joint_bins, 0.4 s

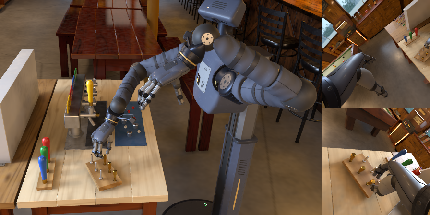R joints 62 18 -86 87 43 -52 36, 551 49 81, 0 0 -100, 76 65 0, 25, tips 16 28 124, 24 68 125, 6 68 125, -10 40 65, -21 39 59. L joints 27 111 6 107 109 -80 18, 403 440 528, 0 0 -100, -100 0 0, 96, tips 15 12 123, 21 -106 124, 4 -106 125, -13 -107 122, -28 -104 102. Torso joints 769. Base. Camera 609 1285 969, -21 -86 -47, -98 20 6

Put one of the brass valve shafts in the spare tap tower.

125 127 127 125 126 131 127 58 128 128 128 128 128 128 128 127 128 128 128 129 127 128 128 128 128 128 128 128 128 128 255 128 128 128 128 128 128 128 128 128 128 128 128 128 128 128 128 128 128 128
